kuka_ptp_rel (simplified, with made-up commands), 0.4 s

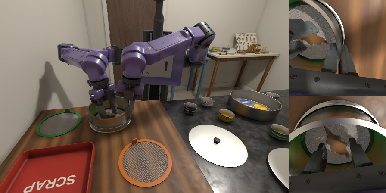R joints 107 54 81 106 -48 -96 19, 508 -186 21, 10 18 -98, -88 48 0, 50. L joints 126 -8 55 66 -11 -83 78, 512 -105 46, 0 -12 -99, 0 99 -12, 11. Torso joints 610. Base. Camera 966 -9 370, -87 -6 -49, -8 100 2

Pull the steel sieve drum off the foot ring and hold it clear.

R: PTP_REL {A1 -0.21, A2 -0.01, A3 -0.14, A4 -0.07, A5 -0.28, A6 0.34, A7 -0.23}
R: GRIP(50.3)
L: PTP_REL {A1 0.99, A2 -0.08, A3 0.52, A4 -1.20, A5 1.64, A6 -2.33, A7 0.48}
L: GRIP(0.3)
